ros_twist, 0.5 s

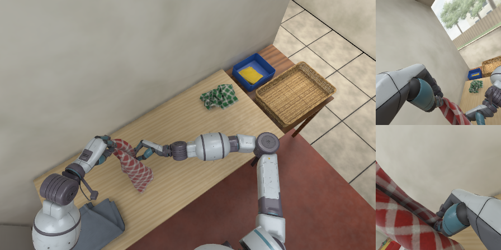R 788 70 327, -1 97 -24, 100 1 1, 0, tips 20 49 153, 31 64 155, 4 59 153. L 752 103 627, 28 -38 -88, -52 71 -47, 0, tips 21 -48 154, 29 -66 155, 8 -59 154. Base. Camera 292 4 1500, 38 -21 -90, -56 -83 -4

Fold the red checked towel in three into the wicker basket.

right_twist: {linear: {x: -0.060, y: -0.147, z: 0.024}, angular: {x: -0.45, y: -0.21, z: 0.04}}
right_gripper: {position: 0.000}
right_thumb: {thumb_x: 0.000, thumb_y: 0.000, thumb_z: 0.000}
right_index: {index_x: 0.000, index_y: 0.000, index_z: 0.000}
right_middle: {middle_x: 0.000, middle_y: 0.000, middle_z: 0.000}
left_twist: {linear: {x: -0.043, y: 0.040, z: -0.027}, angular: {x: 0.02, y: 0.01, z: 0.31}}
left_gripper: {position: 0.000}
left_thumb: {thumb_x: 0.000, thumb_y: 0.000, thumb_z: 0.000}
left_index: {index_x: 0.000, index_y: 0.000, index_z: 0.000}
left_middle: {middle_x: 0.000, middle_y: 0.000, middle_z: 0.000}
cmd_vel: {linear: {x: 0.000, y: 0.000}, angular: {z: 0.000}}
